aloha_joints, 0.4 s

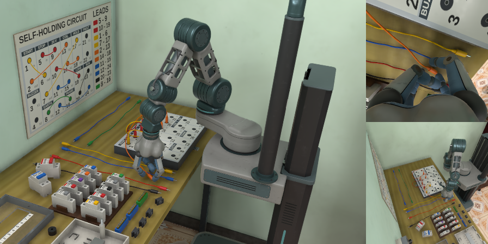R joints 24 -88 21 134 6 25 -92, 364 172 -14, 8 -4 -100, -89 44 -9, 0, tips 0 28 121, 20 0 157, 0 45 158, -20 0 158. Torso joints 587. Base. Camera -162 1314 870, 29 -83 -47, -93 -36 6
[0.418, -1.529, 0.369, 2.334, 0.097, 0.438, -1.613, 0.00, 0.000, 0.028, 0.121, 0.020, 0.000, 0.157, 0.000, 0.045, 0.158, -0.020, 0.000, 0.158, 0.587, 0.000, 0.000, 0.000]

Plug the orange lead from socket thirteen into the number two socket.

[0.416, -1.527, 0.387, 2.335, 0.097, 0.419, -1.612, 0.00, 0.000, 0.028, 0.121, 0.020, 0.000, 0.157, 0.000, 0.046, 0.158, -0.021, 0.000, 0.158, 0.587, 0.000, 0.000, 0.000]
